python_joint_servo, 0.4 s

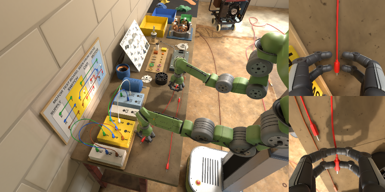R joints 17 -19 81 41 46 -128 45, 481 -317 39, 0 0 -100, 96 -26 0, 0, tips 18 -6 130, 18 4 130, -18 12 129, -18 -11 129. L joints -8 22 51 16 35 -109 23, 617 121 7, -1 0 -100, -94 33 0, 22, tips 18 19 131, 18 -19 131, -18 -19 130, -18 19 131. Torso joints 742. Base. Camera 478 630 1042, 17 -63 -76, -97 -24 -1
right.servo_j([0.291, -0.337, 1.414, 0.709, 0.801, -2.237, 0.777])
right.gripper.move(0.000)
right.move_thumb(0.018, -0.006, 0.130)
right.move_index(0.018, 0.004, 0.130)
right.move_middle(-0.018, 0.012, 0.129)
right.move_ring(-0.018, -0.011, 0.129)
left.servo_j([-0.139, 0.392, 0.887, 0.281, 0.616, -1.899, 0.408])
left.gripper.move(0.022)
left.move_thumb(0.018, 0.019, 0.131)
left.move_index(0.018, -0.019, 0.131)
left.move_middle(-0.018, -0.019, 0.130)
left.move_ring(-0.018, 0.019, 0.131)
torso.move(0.742)
base.move(0.000, 0.000, 0.000)

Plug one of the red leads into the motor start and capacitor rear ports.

right.servo_j([0.291, -0.334, 1.413, 0.706, 0.801, -2.237, 0.777])
right.move_thumb(0.018, 0.017, 0.109)
right.move_index(0.018, -0.030, 0.094)
right.move_middle(-0.018, -0.022, 0.100)
right.move_ring(-0.018, 0.023, 0.099)
left.servo_j([-0.140, 0.401, 0.847, 0.286, 0.596, -1.860, 0.380])
left.gripper.move(0.021)
left.move_middle(-0.018, -0.018, 0.131)
